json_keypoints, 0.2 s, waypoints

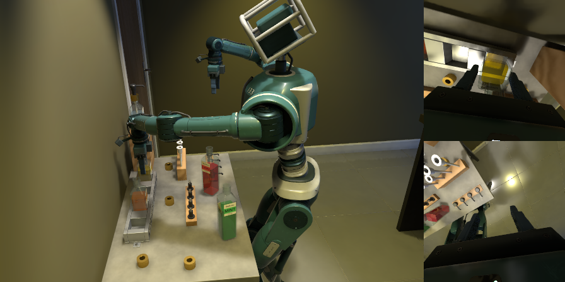R 341 -344 334, 1 0 -100, 0 -100 0, 68. L 575 34 99, 0 0 -100, 31 -95 0, 68. Base. Camera -13 1154 821, 22 -87 -45, -97 -23 -3
{"right": {"points": [340.3, -344.0, 454.3, 340.8, -299.8, 334.4, 341.1, -387.6, 334.2]}, "left": {"points": [575.2, 35.0, 219.5, 588.5, -7.3, 99.6, 561.5, 76.3, 99.3]}, "base": [0.0, 0.0, 0.000]}

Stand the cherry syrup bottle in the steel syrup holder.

{"right": {"points": [341.3, -345.0, 454.8, 341.6, -300.2, 335.1, 342.0, -388.1, 334.5]}, "left": {"points": [575.3, 35.2, 249.5, 592.7, -20.6, 129.7, 557.2, 89.6, 129.2]}, "base": [-0.1, 0.0, 0.000]}
